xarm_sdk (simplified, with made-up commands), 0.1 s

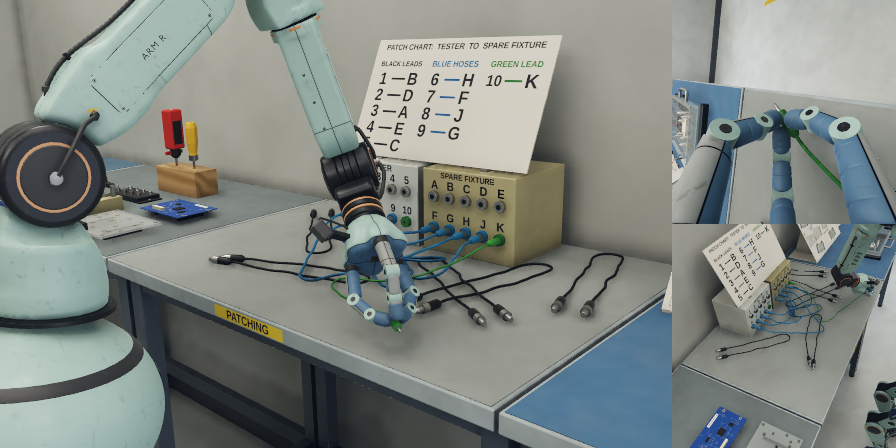R 287 -271 55, -40 -68 -62, 32 52 -79, 5, tips 0 -11 147, 10 4 144, -10 3 143. Base. Camera -370 -846 415, 67 69 -26, 71 -70 -4
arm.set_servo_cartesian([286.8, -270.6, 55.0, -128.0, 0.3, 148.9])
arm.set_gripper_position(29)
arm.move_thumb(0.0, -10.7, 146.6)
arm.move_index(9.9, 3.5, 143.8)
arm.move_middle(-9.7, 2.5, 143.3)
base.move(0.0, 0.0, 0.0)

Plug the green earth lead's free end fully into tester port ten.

arm.set_servo_cartesian([289.1, -268.3, 84.9, -128.5, 0.7, 149.4])
arm.set_gripper_position(0)
arm.move_thumb(0.0, -10.4, 146.7)
arm.move_index(-1.4, 1.4, 137.8)
arm.move_middle(1.7, 0.8, 137.3)
